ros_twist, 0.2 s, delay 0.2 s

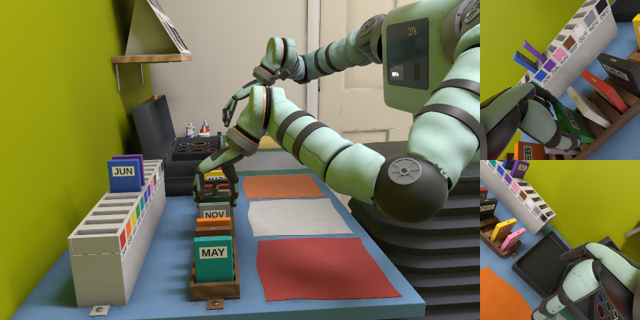R 415 -215 179, 0 0 -100, 100 0 0, 81, tips 13 -10 103, 18 89 104, 3 90 105. L 497 116 81, 0 1 -100, -100 0 0, 34, tips 13 -7 105, 13 -70 106, 5 -36 60. Base. Camera 480 829 345, -4 -97 -25, -100 5 -3

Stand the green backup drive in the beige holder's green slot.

right_twist: {linear: {x: 0.000, y: 0.000, z: 0.000}, angular: {x: 0.00, y: 0.00, z: 0.00}}
right_gripper: {position: 0.081}
right_thumb: {thumb_x: 0.000, thumb_y: 0.000, thumb_z: 0.000}
right_index: {index_x: 0.000, index_y: 0.000, index_z: 0.000}
right_middle: {middle_x: 0.000, middle_y: 0.000, middle_z: 0.000}
left_twist: {linear: {x: 0.001, y: 0.000, z: 0.014}, angular: {x: 0.00, y: 0.00, z: 0.00}}
left_gripper: {position: 0.018}
left_thumb: {thumb_x: 0.000, thumb_y: 0.000, thumb_z: 0.000}
left_index: {index_x: 0.000, index_y: 0.000, index_z: 0.000}
left_middle: {middle_x: 0.000, middle_y: 0.000, middle_z: 0.000}
cmd_vel: {linear: {x: 0.000, y: 0.000}, angular: {z: 0.00}}
